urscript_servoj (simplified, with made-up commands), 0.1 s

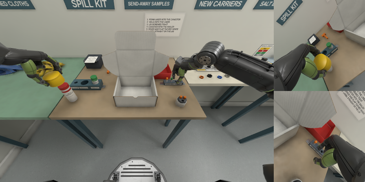R joints 92 56 -81 106 72 -71 40, 531 -228 911, -1 0 -100, 98 21 -1, 16, tips 15 25 125, 15 69 126, 6 44 72, -10 41 66, -22 39 58. L joints 89 84 -51 123 89 -84 30, 399 335 1029, 10 -2 -99, -98 16 -11, 50, tips 16 -14 124, 23 -80 125, 7 -78 125, -10 -43 56, -22 -42 51. Torso joints 287. Base. Head 0 46. Camera 102 0 1257, 69 0 -72, 0 -100 0
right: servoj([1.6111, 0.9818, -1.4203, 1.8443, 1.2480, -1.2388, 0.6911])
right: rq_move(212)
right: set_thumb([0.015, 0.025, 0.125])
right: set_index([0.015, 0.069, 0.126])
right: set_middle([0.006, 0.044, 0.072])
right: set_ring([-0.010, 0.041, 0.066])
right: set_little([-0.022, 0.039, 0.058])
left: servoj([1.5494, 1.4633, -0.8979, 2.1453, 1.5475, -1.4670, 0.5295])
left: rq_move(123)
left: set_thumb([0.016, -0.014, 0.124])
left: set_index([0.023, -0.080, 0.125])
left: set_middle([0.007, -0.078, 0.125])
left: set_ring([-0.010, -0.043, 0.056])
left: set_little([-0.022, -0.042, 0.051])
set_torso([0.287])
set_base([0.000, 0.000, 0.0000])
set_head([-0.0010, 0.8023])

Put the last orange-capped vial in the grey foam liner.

right: servoj([1.6005, 0.8748, -1.4286, 1.6704, 1.2817, -1.1737, 0.5479])
right: rq_move(211)
right: set_index([0.015, 0.069, 0.125])
right: set_middle([0.006, 0.045, 0.073])
right: set_ring([-0.010, 0.040, 0.066])
right: set_little([-0.021, 0.039, 0.060])
left: servoj([1.5522, 1.4606, -0.8957, 2.1423, 1.5499, -1.4718, 0.5289])
left: rq_move(162)
left: set_thumb([0.016, -0.032, 0.121])
left: set_index([0.023, -0.071, 0.124])
left: set_middle([0.007, -0.070, 0.124])
left: set_little([-0.021, -0.041, 0.051])
set_torso([0.286])
set_base([0.000, 0.000, -0.0001])
set_head([-0.0028, 0.8028])
